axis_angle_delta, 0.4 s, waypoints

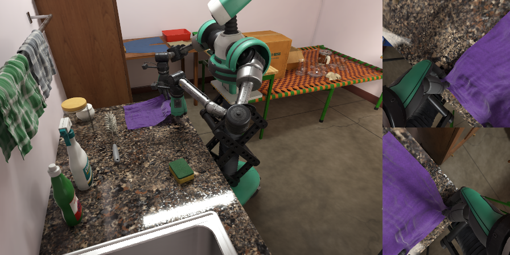R 361 -75 178, -11 66 -74, 14 -73 -67, 0, tips 14 43 124, 22 50 126, 3 48 126, -12 47 122, -28 49 110. L 360 102 178, -10 -67 -74, -11 -73 67, 0, tips 13 -45 124, 22 -50 125, 3 -50 127, -12 -47 122, -28 -49 109. Base. Camera 602 1133 826, -25 -78 -57, -95 31 -1

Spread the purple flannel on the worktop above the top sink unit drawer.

right position: -1.0 -0.2 -0.7; rotation: -0.53 0.74 0.42 0.8; thumb: 0.6 3.7 -2.2; index: -0.4 -2.4 -1.2; middle: 0.2 -1.2 -0.6; ring: 0.0 0.1 0.0; little: 0.0 0.0 0.0
left position: -1.0 0.0 -0.7; rotation: 0.25 0.57 -0.78 1.1; gripper: 0.0; thumb: 0.8 -3.6 -2.2; index: -0.3 2.2 -1.1; middle: 0.2 1.4 -0.8; ring: 0.0 -0.1 0.0; little: 0.0 0.0 0.0
base: 0.0 0.0 0.0
